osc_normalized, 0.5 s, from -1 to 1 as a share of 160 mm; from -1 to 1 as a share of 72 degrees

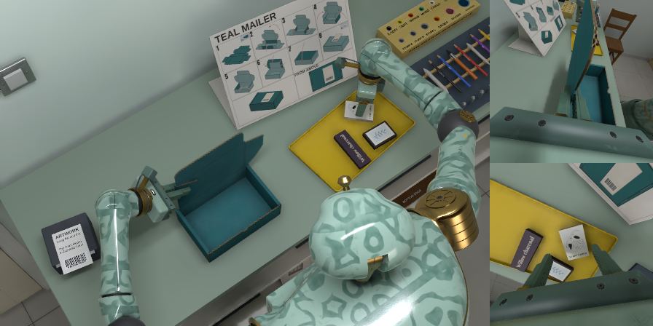R 506 -482 82, 1 1 -100, 69 -72 0, 75. L 522 96 173, 1 -84 -55, -100 1 -3, 6. Base. Camera -100 333 1570, 38 -26 -89, -57 -82 -1

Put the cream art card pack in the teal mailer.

[0.005, -0.038, -0.001, -0.001, 0.009, 0.006, -0.36, 0.000, 0.000, 0.000, 0.000, 0.000, 0.000, 0.89, 0.000, 0.000, 0.000]
